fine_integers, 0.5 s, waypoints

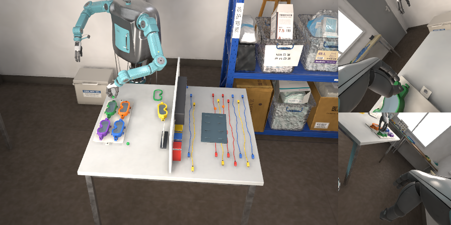R 360 -302 103, 0 0 -100, 70 71 0, 78, tips 15 0 125, 22 93 126, 4 93 126. L 439 309 65, 0 -1 -100, -51 86 -1, 12, tips 15 -32 125, 21 -59 125, 4 -59 125. Base. Camera 1516 2142 1483, -53 -60 -60, -75 66 1
36050,-30238,10267,-11907,-29037,22,7802,1538,6,12460,2157,9307,12595,375,9309,12574,43891,30856,6456,-8347,30268,-166,1158,1539,-3239,12451,2096,-5879,12493,368,-5916,12497,0,0,0

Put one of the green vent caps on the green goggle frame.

36019,-30239,10269,-11910,-29039,21,7756,1546,69,12460,2148,9251,12589,379,9327,12575,44009,31262,5314,-8045,30356,-120,0,1539,-3840,12251,2096,-5630,12394,401,-5528,12323,8,-1,-1
